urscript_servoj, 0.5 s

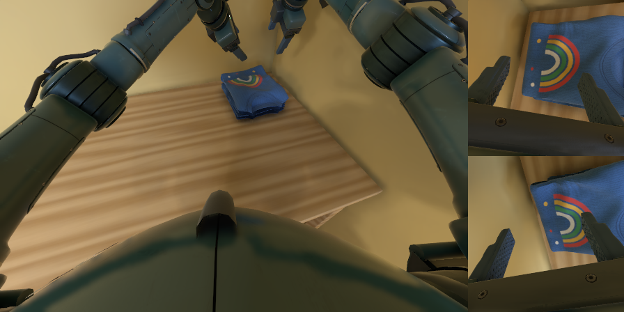R joints 96 11 -72 28 72 -73 -88, 749 -187 982, 52 8 -85, -83 -22 -52, 79. L joints 85 -1 -57 43 63 -61 -47, 710 -62 981, 56 -48 -68, -82 -22 -52, 80. Torso joints 275. Base. Head -4 52. Camera 104 -5 1196, 61 -4 -79, -7 -100 0
servoj([1.6800, 0.1855, -1.2562, 0.4816, 1.2560, -1.2740, -1.5309]) # right
rq_move(72) # right
servoj([1.4888, -0.0261, -0.9895, 0.7579, 1.0999, -1.0690, -0.8268]) # left
rq_move(69) # left
set_torso([0.275])
set_base([0.000, 0.000, 0.0000])
set_head([-0.0688, 0.9075])

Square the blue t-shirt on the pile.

servoj([1.7072, 0.1461, -1.2576, 0.4042, 1.2623, -1.3348, -1.5718]) # right
servoj([1.5026, -0.0350, -0.9721, 0.7450, 1.1280, -1.1169, -0.8148]) # left
set_head([-0.0702, 0.9067])
